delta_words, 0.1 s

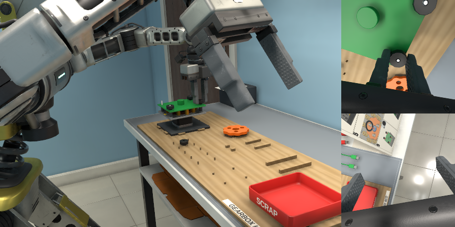R 108 90 403, 41 83 -38, -68 0 -73, 110. L 76 272 1123, 0 100 0, 86 0 51, 24. Base. Camera 378, -2 27 96, 100 8 0

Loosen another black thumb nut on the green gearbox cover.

R right 0 tipaway 0 L right 0 ccw 3 close 10
